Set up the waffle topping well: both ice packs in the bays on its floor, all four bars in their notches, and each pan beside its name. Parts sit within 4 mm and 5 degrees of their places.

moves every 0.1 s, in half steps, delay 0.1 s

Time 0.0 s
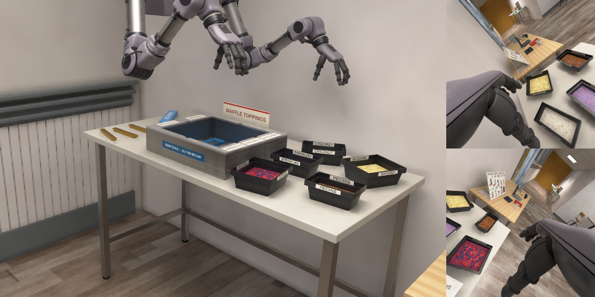C519 R508559612500600500573500431096t515488623i526605624m505606625r484606622l460602603e431564644 L606580695500600500427500569096t515512623i526395624m505394625r484394622l460398603e531569753

hold
R492506504 L492502506
R480518511500498500500 L481506517500502500500
R463536519500494500500 L459514534500506500500
R443554526500492500500 L442520548500508500500
R431564533500490500500 L428524559500510500500
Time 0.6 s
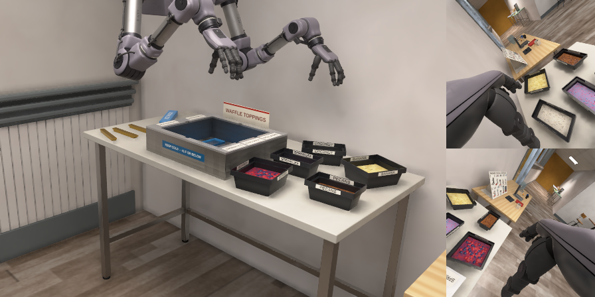C519 R503564615500600500574500433096t515488623i526605624m505606625r484606622l460602603e424565645 L600581700500600500429500571096t515512623i526395624m505394625r484394622l460398603e527571757

R425570537500490500500 L422526563500510502500
R427570537502490500500 L428532561500510502500
R425572537502490500500 L434540554500510500500
R423574537502490500500 L449542540
R423572537500490500500 L471538523500504502500
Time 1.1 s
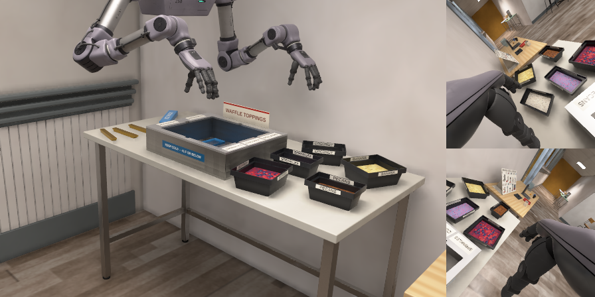C519 R483583624500600500580500440096t515488623i526605624m505606625r484606622l460602603e389558649 L582590715501600500436501577096t515512623i526395624m505394625r484394622l460398603e512574779

R427570535500490500500 L490524508
R427570535500490500500
R427568535500490500500 L500502500
R429566535502490500500
R445552528502492500500
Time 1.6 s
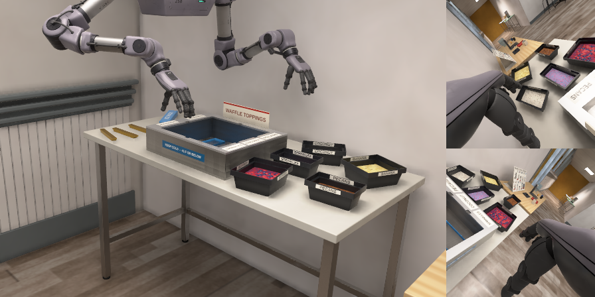C519 R463602634500600499586500448096t515488623i526605624m505606625r484606622l460602603e364540652 L579594717500600500437500577096t515512623i526395624m505394625r484394622l460398603e507574785

R461536517500494500500
R478520509
hold
R500502500
hold
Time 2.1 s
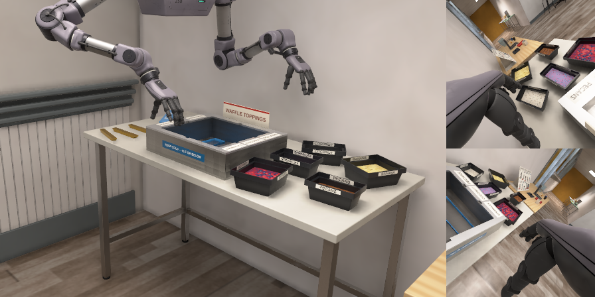C519 R456609637500600500587500451096t515488623i526605624m505606625r484606622l460602603e358534654 L579594717500600500437500577096t515512623i526395624m505394625r484394622l460398603e507574785

R500500500
B499499502
B498496508
B496491515
B493486523
B491481531
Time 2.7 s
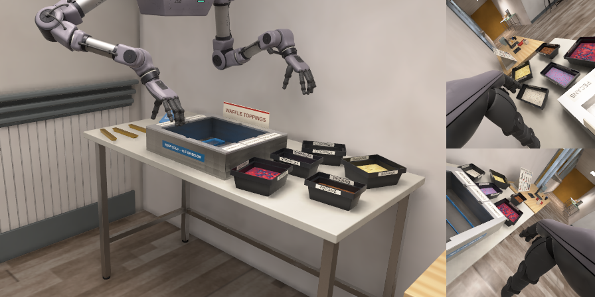C519 R457609636500600500588500453096t515488623i526605624m505606625r484606622l460602603e358534651 L578594719500600500435500576096t515512623i526395624m505394625r484394622l460398603e504574785

B489476540
B488472547
B486468553
B484465558
B483461564
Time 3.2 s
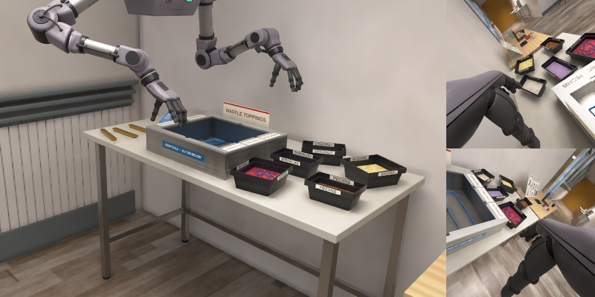C519 R458609632500600500594500467096t515488623i526605624m505606625r484606622l460602603e358534632 L566594732500600500424500566096t515512623i526395624m505394625r484394622l460398603e483574786

B482458569
B481455575
B480453579
B480451582
B480449584
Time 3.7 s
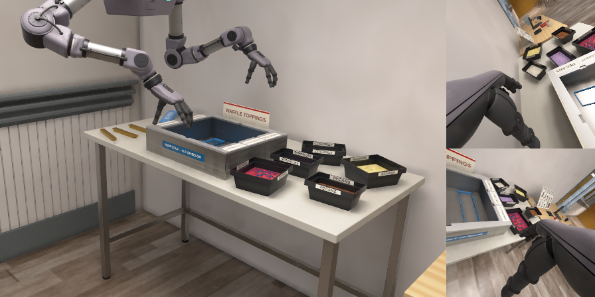C519 R462609625500600500600500492096t515488623i526605624m505606625r484606622l460602603e366534600 L541594749500600499410500544096t515512623i526395624m505394625r484394622l460398603e447574781

B479448584
B479448585
B479449585
B479449586
B479449585
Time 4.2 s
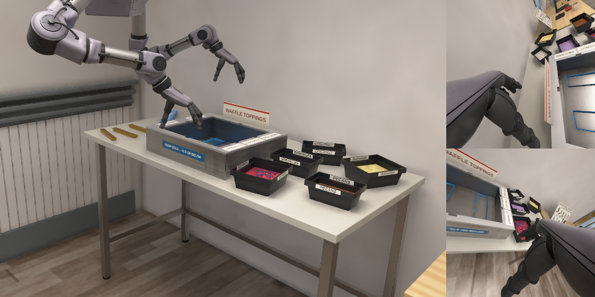C519 R470609618500600499597500523096t515488623i526605624m505606625r484606622l460602603e386534565 L507594760500600499401500514096t515512623i526395624m505394625r484394622l460398603e407574762

B479449583
B480452578
B481455576
B482457572
B483460566
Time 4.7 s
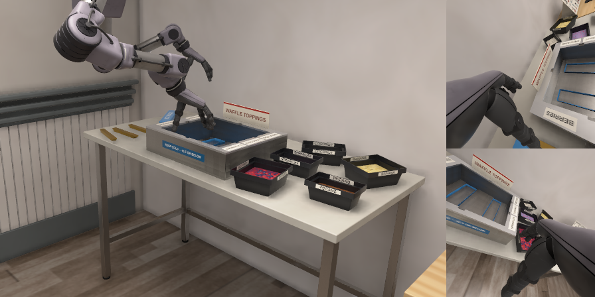C519 R479609615500600499586500551096t515488623i526605624m505606625r484606622l460602603e415534538 L472594761500600499401500484096t515512623i526395624m505394625r484394622l460398603e377574733

B484464560
B485467556
B487471549
B489475542
B491480534
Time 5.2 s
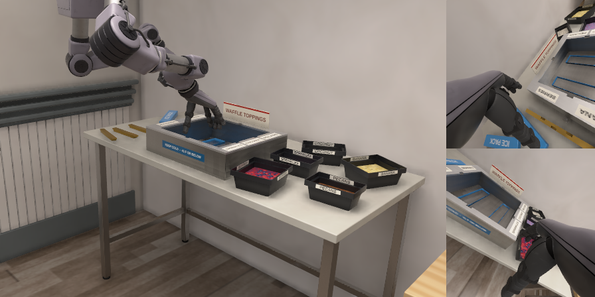C519 R486609614500600500573500569096t515488623i526605624m505606625r484606622l460602603e440534525 L447594755500600499407500463096t515512623i526395624m505394625r484394622l460398603e360574707

L501500502 B492484527
B494488520
B496493512
hold
hold
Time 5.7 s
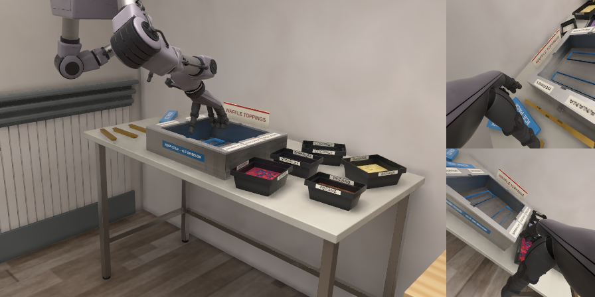C519 R489609613500600500566500575096t515488623i526605624m505606625r484606622l460602603e452534521 L438594751500600500411500455096t515512623i526395624m505394625r484394622l460398603e356574695

hold
hold
hold
hold
B502502494
B505506481
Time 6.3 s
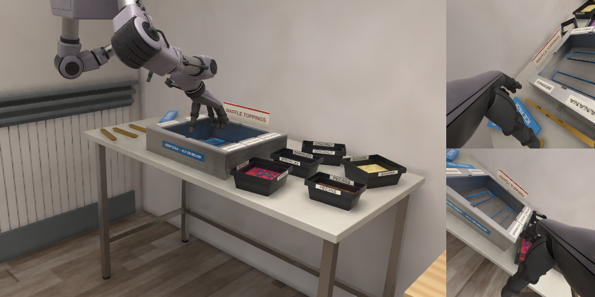C519 R489609614500600500566500575096t515488623i526605624m505606625r484606622l460602603e452534521 L437594751500600500411500455096t515512623i526395624m505394625r484394622l460398603e356574695

B510512465
B514517450
B517520439
B519522432
B520522430
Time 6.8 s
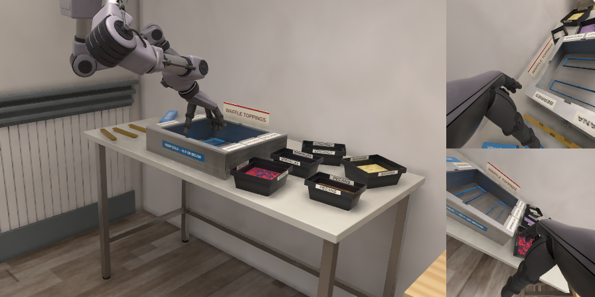C519 R486609608500600500578500563096t515488623i526605624m505606625r484606622l460602603e437534523 L457594752500600500405500470096t515512623i526395624m505394625r484394622l460398603e366574708

B518521434
B516519442
B513515454
B508509470
B503504488
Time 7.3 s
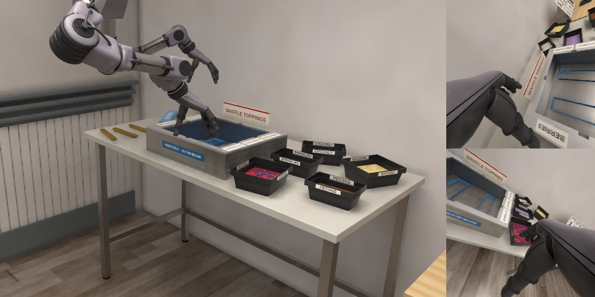C519 R481609603500600500589500545096t515488623i526605624m505606625r484606622l460602603e413534530 L483594750500600500400500491096t515512623i526395624m505394625r484394622l460398603e385574726

hold
hold
hold
hold
hold
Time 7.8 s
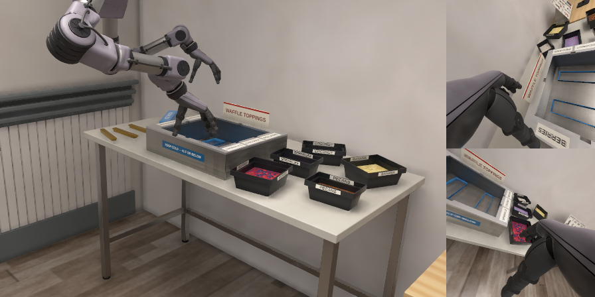C519 R480609602500600500590500545096t515488623i526605624m505606625r484606622l460602603e411534531 L484594749500600500400500492096t515512623i526395624m505394625r484394622l460398603e387574728

L493512510500506500500
L482526523498514501500t500499501i500501501m500502500r500502500l500501501
L468544541497524500500t500495501i500505501m500505500r500505500l501504502
L461556551497532500500t500492501i499508501m500508500r501508500l501506503
L453566557497538500500t500490501i499508500m500510500r501510500l501507503
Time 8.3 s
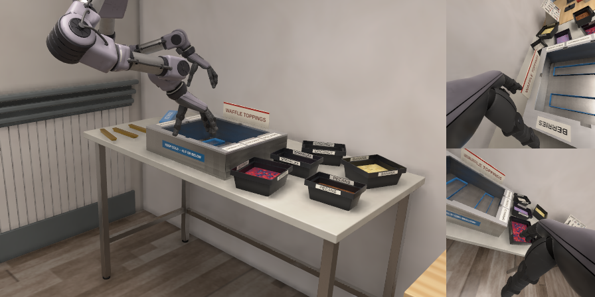C519 R480609602500600500590500545096t515488623i526605624m505606625r484606622l460602603e411534531 L480601755499600499400500504095t515508624i525400626m505397625r484398622l461401605e379569740

L452570560494540499500t500490500i500505498m500511500r501510500l501506503
L452570563494540499500t500490500i500503498m500510500r501510500l501506502
L452570563496540501500t500496500m500505500r500505500l501506502
L450574564496540501500t500497500i500504500m500503500r500503500
L452572563496538501500t500497500i500502500m500501500
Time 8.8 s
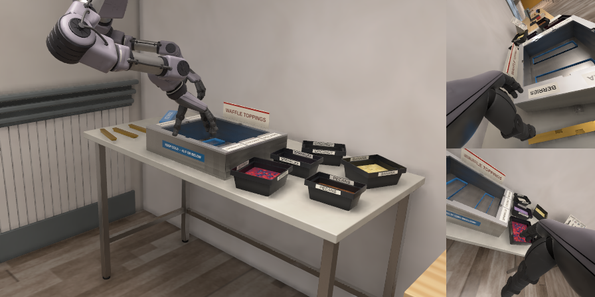C519 R480609602500600500590500545096t515488623i526605624m505606625r484606622l460602603e411534531 L467619770498600496408499540071t515495625i525408625m505411625r485411622l463411609e370551767

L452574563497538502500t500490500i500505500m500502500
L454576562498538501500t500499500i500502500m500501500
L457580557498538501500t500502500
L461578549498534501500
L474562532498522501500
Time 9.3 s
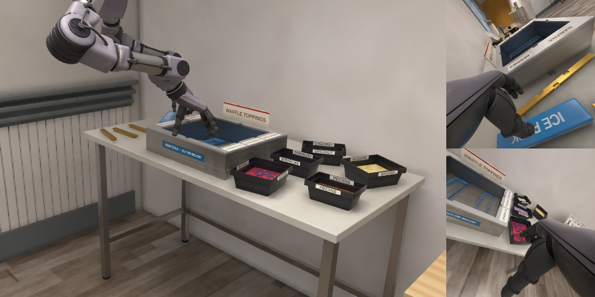C519 R480609602500600500590500545096t515488623i526605624m505606625r484606622l460602603e411534531 L454640786495600494427500569065t515492625i524413625m505413625r486412622l463412609e380552770

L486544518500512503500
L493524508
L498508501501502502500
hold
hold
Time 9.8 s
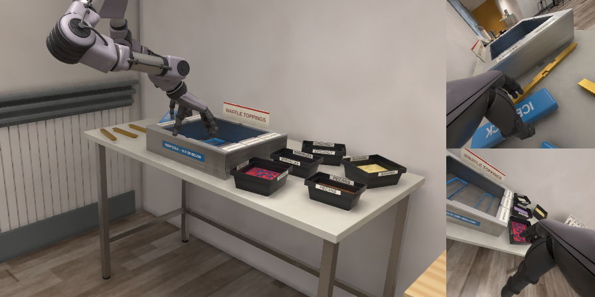C519 R480609602500600500590500545096t515488623i526605624m505606625r484606622l460602603e411534531 L451648790494600494433501574065t515493625i524413625m505413625r486412622l463412609e391556767

hold
hold
L501500502500494500500
L504498502500486500500
L504498502500476500500
L504498502500468500500
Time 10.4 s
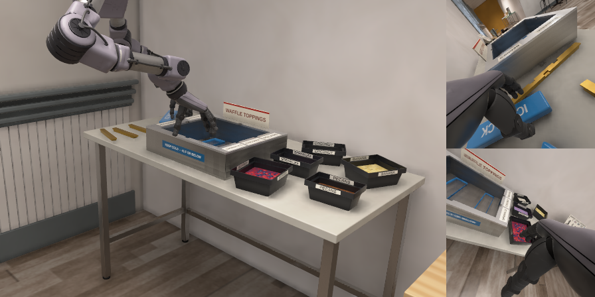C519 R480609602500600500590500545096t515488623i526605624m505606625r484606622l460602603e411534531 L452648790494600494430500571065t515493625i524413625m505413625r486412622l463412609e390556768

L504498502500462500500
L507498502502462499500t500502500i500498500m500498500r500499500l500499500
L507498502502462499500t500506500i500495500m500495500r500495500l499496499
L507496502500460500500t500509500i501492500m500491500r499492500l499494498
L504496502500460500500t500509500i501492500m500491500r499491500l499493497
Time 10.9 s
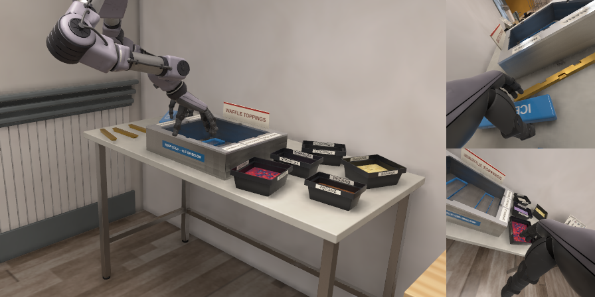C519 R480609602500600500590500545096t515488623i526605624m505606625r484606622l460602603e411534531 L453647791496600493411500545070t515495625i524410625m505411625r485410622l463410609e381554767

L504498502502460499500
L506498501502460499500
L508498501499462498500t500501500i500499500
L507498502499462498500
L507498502500460500500
